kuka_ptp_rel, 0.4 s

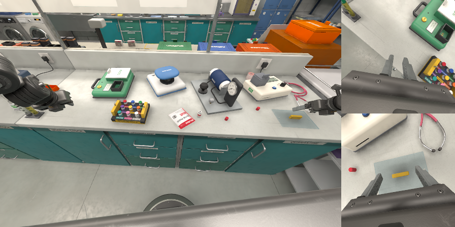R joints 98 76 -117 51 -44 19 -95, 510 -804 82, 51 -9 -86, -18 -98 0, 90. L joints 113 59 -114 114 -71 -26 -18, 578 445 176, 56 20 -80, 34 -94 0, 26. Torso joints 766. Base. Camera 128 -8 578, 65 -6 -76, -10 -100 0

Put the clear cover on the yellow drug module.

R: PTP_REL {A1 -2.39, A2 -0.41, A3 0.10, A4 -0.46, A5 2.25, A6 0.65, A7 1.03}
